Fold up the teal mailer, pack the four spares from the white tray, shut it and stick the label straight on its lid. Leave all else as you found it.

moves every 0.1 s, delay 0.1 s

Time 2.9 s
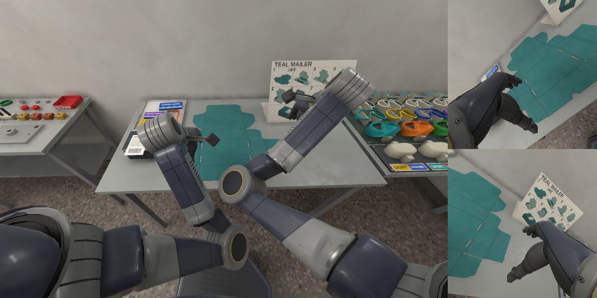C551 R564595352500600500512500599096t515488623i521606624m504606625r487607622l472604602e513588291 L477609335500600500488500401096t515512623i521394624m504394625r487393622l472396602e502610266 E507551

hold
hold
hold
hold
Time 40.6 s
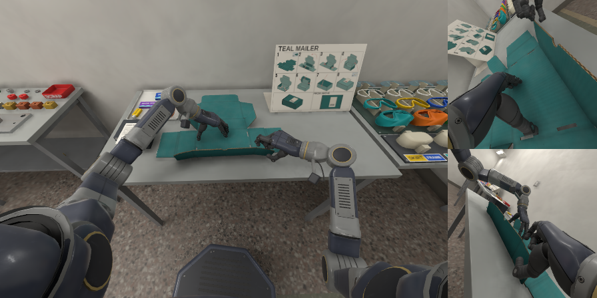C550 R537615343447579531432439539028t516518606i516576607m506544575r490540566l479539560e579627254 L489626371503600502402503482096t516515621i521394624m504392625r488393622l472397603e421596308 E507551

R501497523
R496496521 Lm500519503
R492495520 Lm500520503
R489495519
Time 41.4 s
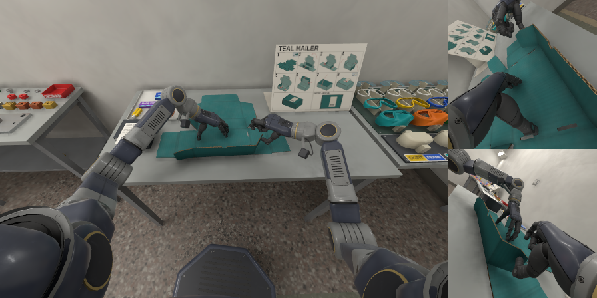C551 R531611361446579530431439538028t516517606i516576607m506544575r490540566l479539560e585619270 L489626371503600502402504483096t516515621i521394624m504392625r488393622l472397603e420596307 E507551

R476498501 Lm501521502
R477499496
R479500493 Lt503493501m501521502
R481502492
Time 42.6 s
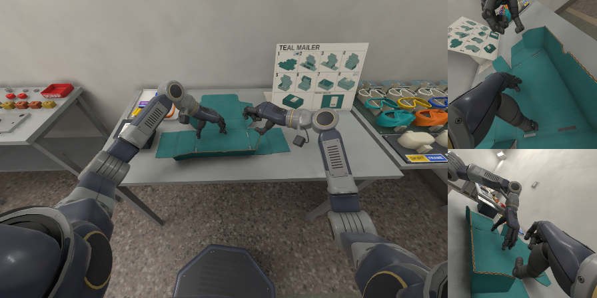C551 R526600361446579530431439538028t517517606i516576607m506544575r490540566l479539560e586615274 L489620370503600501403503477095t517511623i521394624m504406627r488393622l472397603e419593307 E507551

L500500500
hold
hold
R500499498 L500500500
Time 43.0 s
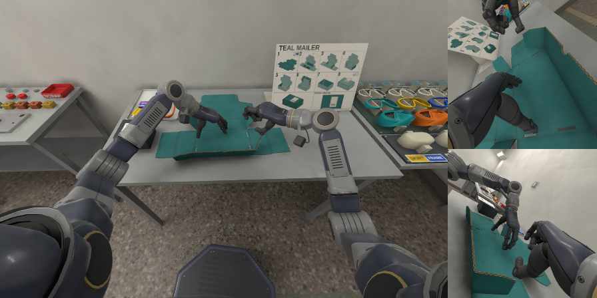C551 R526600361446579530431439538028t517517606i516576607m506544575r490540566l479539560e586615274 L489620370503600501403503477096t515512623i521394624m504394625r488393622l472397603e419593307 E507551

hold
hold
R509500500496505503500 L500478495t500494502i500502501m500502500r500503500l500502501
R517501501492509506500 L501458490500498500500t500484501i500511501m500511500r500511500l500509504
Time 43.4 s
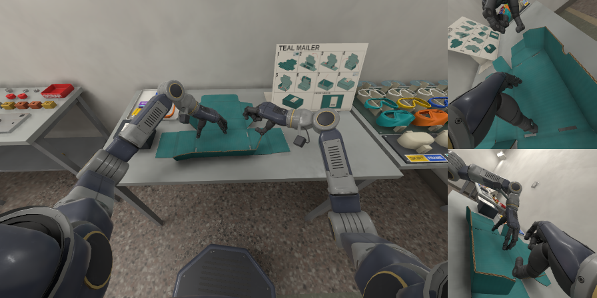C551 R527600361446579530432439539028t517517606i516576607m506544575r490540566l479539560e586616273 L489620370502600500403502477096t515512623i521394624m504394625r488393622l472397603e419592308 E507551

R520501501492511507500 L502458484501492499500i500511501m500512500r500512500l500510505
R520501501492511506500 L503469481502486499500t500490500i500512500m500512500r500511500l500512504
R519500501491511506500e505502492 L503481482503483498500t500490500i500511500m500512500r500512500l500512501e488502492
R519501501491511506500 L503490484503482498500t500487500i500512500m500512500r500512500l500513500
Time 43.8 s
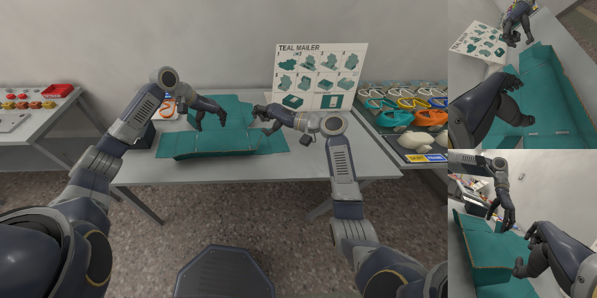C551 R535600362443577529446439558028t517517606i516576607m506544575r490540566l479539560e587618268 L490603363503600504407505463072t515496625i521409625m504408625r488407622l473412609e414590306 E507551

R519501501491511506500 L504496484502482498500t500488500i500511500m500512500r500512500l500510500
R520501502491511506500 L504498484502482498500t500490500i500512500m500512500r500512500l500512500
R519501502491511506500 L504499484503482498500t500491500i500512500m500512500r500512500l500505500
R519501501491511506500 L504500484503482498500t500491500i500512500m500512500r500512500l500504500
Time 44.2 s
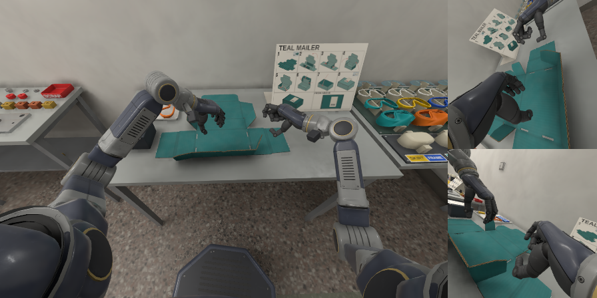C551 R543601363441576528461443572028t517517606i516576607m506544575r490540566l479539560e588619266 L491601358505600508419509442045t515483625i521422626m504422625r488422622l473426609e412593303 E507551

R519501501492511506500 L503501485502482498500t500498499i500503499m500501499r500507500
R519500501492511506500 L503502485502482498500t501484496i500509498m500505499r500505500l500503500
R519500501491511506500 L504501485503482498500t500498500i500501500m500501500r500502500e504505500
R519501501491510506500 L504501485503482498500t501487497i500507499m500505499
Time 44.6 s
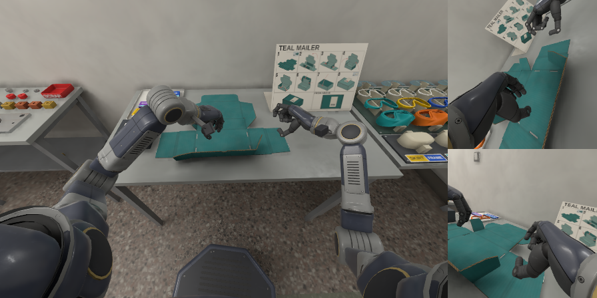C551 R553601364438573528482452586028t517517606i516576607m506544575r490540566l479539560e588620263 L493602351505599515441515420020t516469623i521435624m504432625r488434622l472431609e413597301 E507551

R520501501491510506500 L504501485502482498500t499504502i500499501m500502501
R520501502491511506500 L504502484502482498500t500493498i500504499m500503499
R520502502492511506500 L504502484503482498500t499505502i500498501m500499501
R522504503492511506500 L504501485503482498500t500505501m500499500
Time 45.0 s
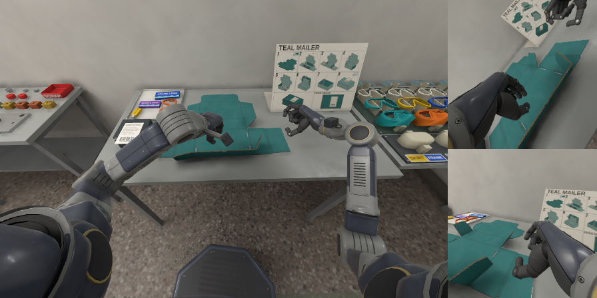C551 R561602365435571529501463593028t517517606i516576607m506544575r490540566l479539560e589620262 L494602344503598520466520408014t516466623i521438624m504436625r488434622l472432609e418599303 E507551

R527509506492511506500 L504501486502482498500i500497501
R530513508492509505500e507495500 L504501486502483498500e522498512
R527515509495505503500e508495501 L504501487502485499500t500501500
R522517509499502501500e504496502 L504501488502487499500e517493512
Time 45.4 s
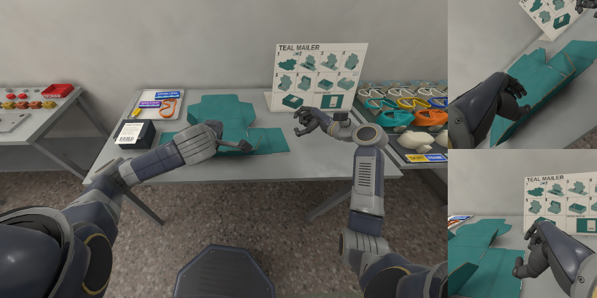C551 R572605367434569530516474595028t517517606i516576607m506544575r490540566l479539560e591619262 L496603339501597524489524403022t515472624i521435625m504434625r488434622l472432609e426600306 E507551

R518517509 L503501490501489499500e505468521
R511509505 L500500494501493500500e497465519
R503502501 Le497483508
L499500499
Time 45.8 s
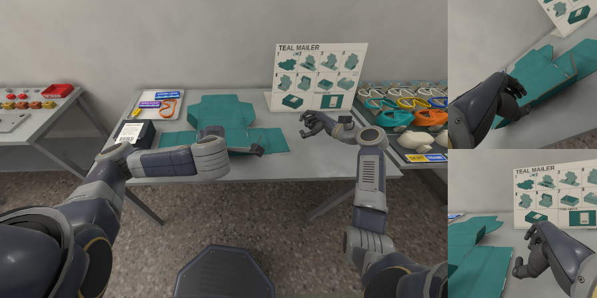C551 R580612371433568530518476595028t517517606i516576607m506544575r490540566l479539560e592618263 L497603335498596527505527404022t515472624i521435626m504434625r488434622l472432609e429590313 E507551

hold
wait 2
R499499499
R499498499
hold
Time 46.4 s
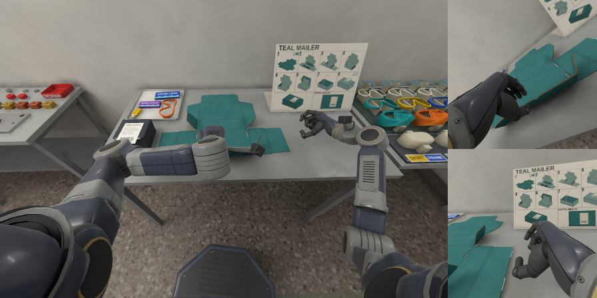C551 R580612371434568530518476595028t517517606i516576607m506544575r490540566l479539560e592618263 L497603335498596526505526404022t515472624i521435626m504434625r488434622l472432609e429589314 E507551

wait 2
Rt500499501i500501502
Rt501495508i500507510m500501511r500499505
Rt502486515i501518516m499509531r499502527l501497513
Rt498477515i503523513m498538546r497527550l499509537
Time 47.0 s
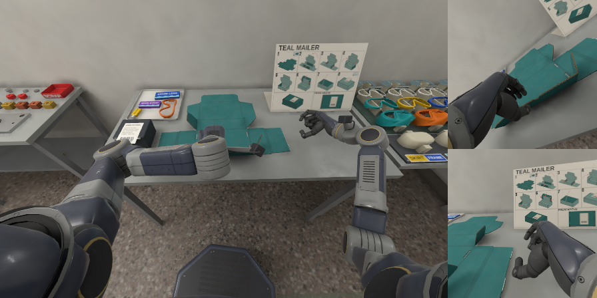C551 R580612371434568530518476595034t517514612i516582615m506543582r490539570l479539561e592618263 L497603335498596526505526404022t515472624i521435626m504434625r488434622l472432609e429589314 E507551

Rt499477508i505516506m498559536r496561547l495541546
Rt498486501i502506501m499551516r499559525l491561528
Rt499494499i502504500r501533505l494553503
Rr501514498l499525494
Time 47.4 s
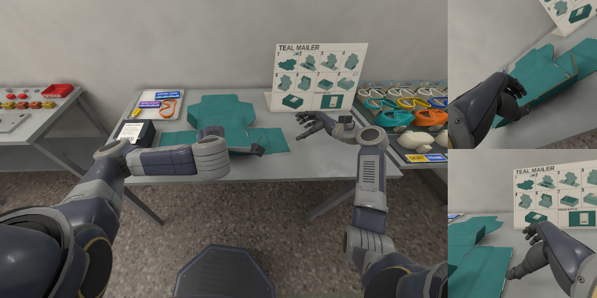C551 R580612371434568530518476595096t516490623i520602625m504602626r487597623l473587609e592618263 L497603335498596526505526404022t515472624i521435626m504434625r488434622l472432609e429589314 E507551

Rr500508499l500510495
Rm500501500l500504498
Rl500502499
R498503499l500501500 L498505501500500499500
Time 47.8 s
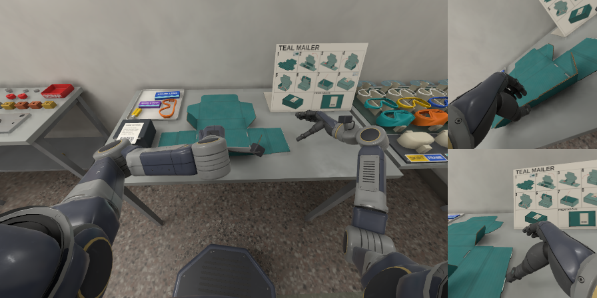C551 R580612371434568530518476595096t515488623i521606624m504606625r488607622l472604602e592618263 L497603335498596526505526404022t515472624i521435626m504434625r488434622l472432609e429589314 E507551

R495509498 L496516504
R495514497 L495525507
R497515498 L497530511
R499514499 L499530512
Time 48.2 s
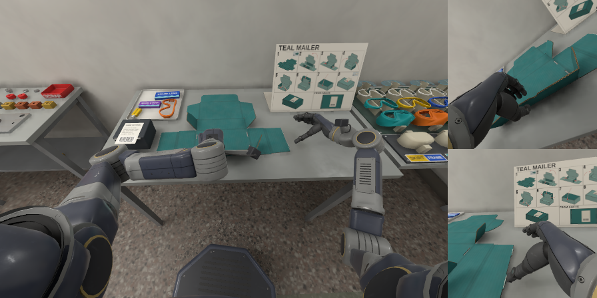C551 R578615370434569530518475595096t515488623i521606624m504606625r488607622l472603603e590619261 L496610337499597526506526404022t515472624i521435626m504434625r488434622l472432609e425593310 E507551

R500511499 L499528511e489507491
R500508499 L499523509
R500505499 L499515506
R499502499 L499507503
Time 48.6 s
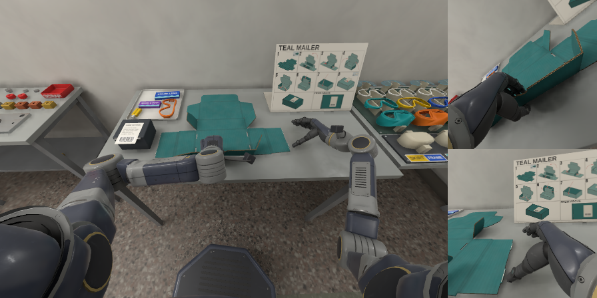C551 R578621370434568530518476595096t515488623i521606624m504606625r488607622l472603603e588621260 L495623343499597526506526404022t515472624i521435626m504434625r488434622l472432609e421597306 E507551

L499502500
hold
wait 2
Lt499496500i500506500m500504500r500506500l500505500
hold
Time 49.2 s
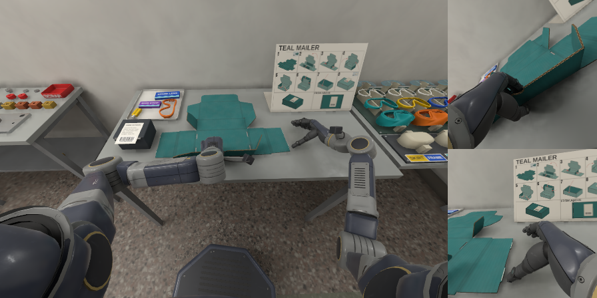C551 R578622370434568530518476595096t515488623i521606624m504606625r488607622l472603603e588621260 L495624344499597526505526404021t515471624i521435626m504434625r488434622l472432609e420597306 E507551

L499501500500500500500i500506499m500505500r500506500l500505500
Lt500497500i500506499m500505500r500506500l500505500
Lt500497500i500505500m500505500r500506500l500505500
Lm500505500r500506500l500506500
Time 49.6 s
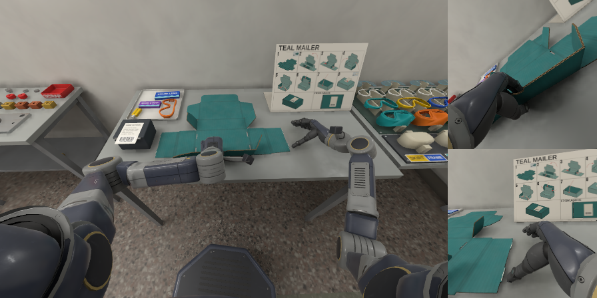C551 R578622370434568530518476595096t515488623i521606624m504606625r488607622l472603603e588621260 L495624344499597526505526404009t515466624i521443625m504441625r488443622l472439609e420597305 E507551

L500499499t500497500i500504500m500505500r500505500l500506500
L500499499t500497500i500505500m500505500r500501499l500505500
Lt500497500m500505500
Li500502499m500500499r500501499l501504500
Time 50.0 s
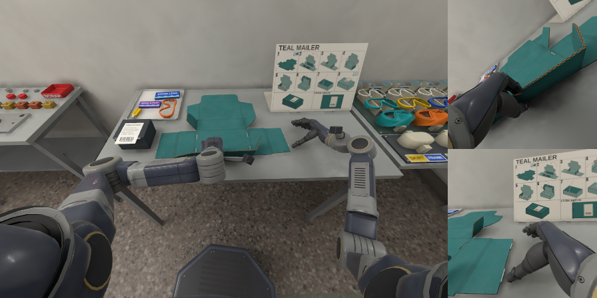C551 R578622370434568530518476595096t515488623i521606624m504606625r488607622l472603603e588621260 L495624344499597526505526404001t515463624i521447626m504447626r488447622l472446609e420597305 E507551

Lt501491496i499505497m500501498r500501500
Lt502483494i499508496m500503498
Lt502482493i499510496m500505498r500502499
Ll500501500
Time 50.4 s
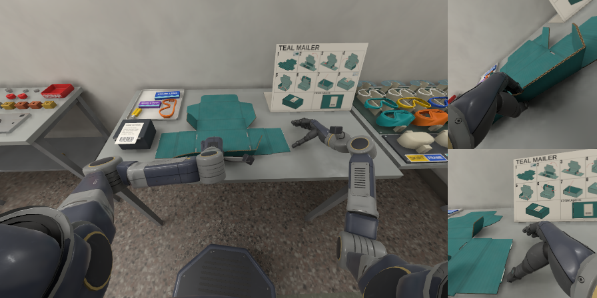C551 R578622370434568530518476595096t515488623i521606624m504606625r488607622l472603603e588621260 L495624344499597526505526404000t515461624i521448625m504447625r487447621l473449610e420597305 E507551

Lr501503499l500502499
hold
hold
hold
L500496499
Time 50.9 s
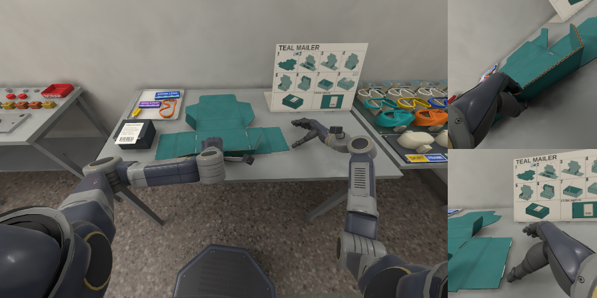C551 R578622370434568530518476595096t515488623i521606624m504606625r488607622l472603603e588621260 L495624344499597526505526404000t515461624i521448625m504448625r488448621l472451609e420597305 E507551

L500490499
L499485499
L499482499
R495499499 L500484499
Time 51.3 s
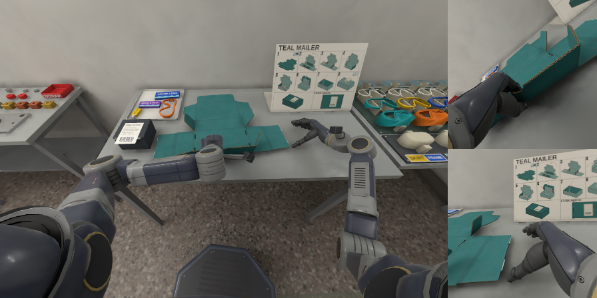C551 R578622370434568530518476595096t515488623i521606624m504606625r488607622l472603603e588621260 L495620344499597526505526404000t515461624i521448625m504448624r488449621l472451609e421596307 E507551

R487499499
R481500499
R480500498
R485499498 L499504499e498499500
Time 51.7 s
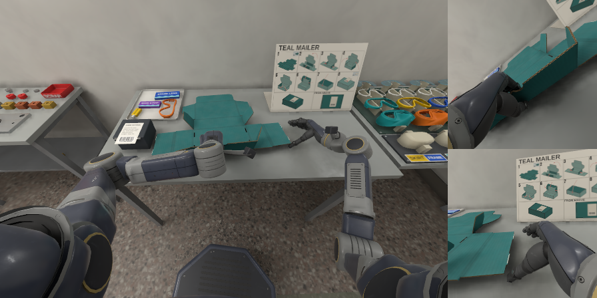C551 R573622370434569530518476595096t515488623i521606624m504606625r488607622l472603603e586623259 L496617344499597526505526404000t515461624i521448625m504448624r488449621l472451609e422595308 E507551

R493499499 L499512499e496502497
L500517500e496506494
R499499499 L501518500e497507494
R499495499 L500515499e498506495
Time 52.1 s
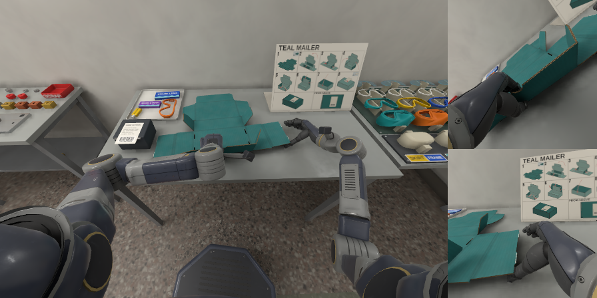C551 R570622370434569530518475595096t514488623i521606624m504606625r488607622l472603603e585623259 L495623344499597526505526404000t515461624i521448625m504448624r488449621l472451609e420597306 E507551

R498489499t501499500 L499512499e498504496
R494482499500501500500 L499510499
R488477499499501500500 Li499511495
R480476499498502500500t502500500 L499509499498500500500
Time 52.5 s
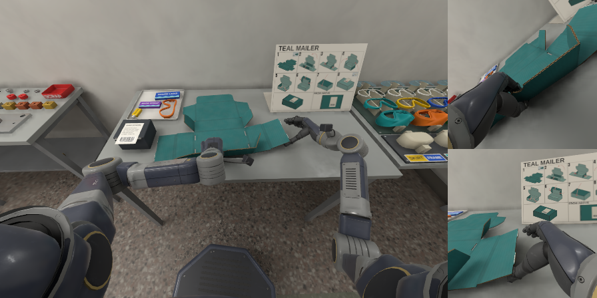C551 R569618370434568531519475595096t514488623i521606624m504606625r488607622l472603603e586622260 L495625344499596527505527404000t515461623i521448625m504448624r488449621l473451609e420598306 E507551

R473478499498504500500
R469483498498504500500e498500504
R468487497498504500500
R470490498498504501500
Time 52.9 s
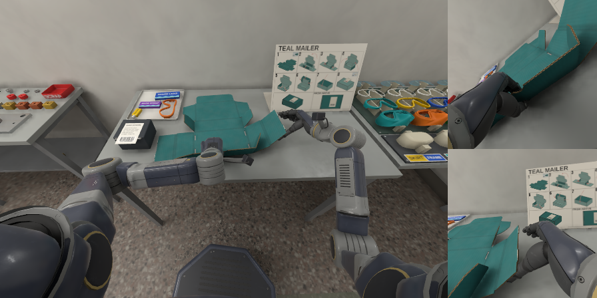C551 R557608370435569532524478595096t515488623i521606624m504606625r488607622l472603603e585622263 L496625344500596527505527404000t515460623i520448625m504448624r488449621l473451609e420598305 E507551

R471492498497503501500
R473492498498502501500t503500500
R475493499499502501500
R477496499
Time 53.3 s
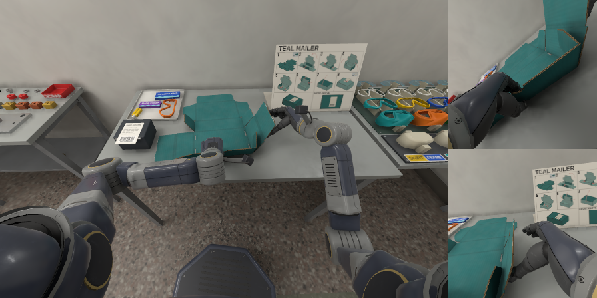C551 R545604369436569533528482594096t515487623i521606624m504606625r488607622l472603603e582622266 L496625344500596527505527404000t515460623i520448625m504448624r488449621l473451609e420598305 E507551

R479497499
R490492500499498498500t503502501
R507484503498493495500
R522479505499488493500
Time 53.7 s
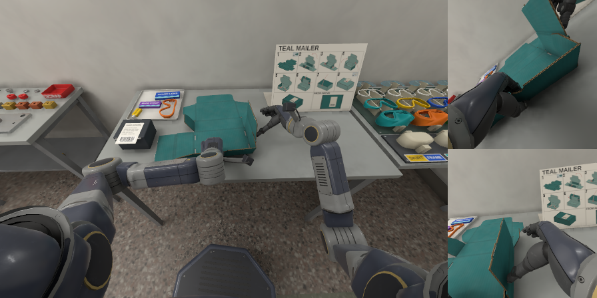C551 R539601369436571530525482595096t516488623i521606624m504606625r488607622l472603603e584618271 L496625344500596527505527404000t515460623i520448625m504448624r488449621l473451609e420598306 E507551

R531479506499486493500t502500499
R531481505499486493500t502499499e526472516
R523485503500489494500t501498499
R517489502500491495500t500498500
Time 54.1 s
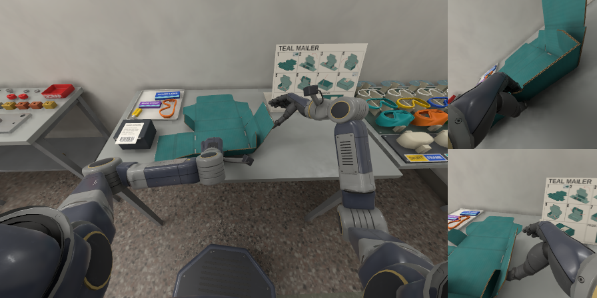C551 R551593370440578516504482598096t518489623i521606624m504606625r488607622l472603603e594607278 L496625344500596527505527404000t515460623i520448625m504448624r488449621l473451609e420598305 E507551

R515490502500491495500t499499501
R512492501500493497500
Rt497501500
R501499500500500499500
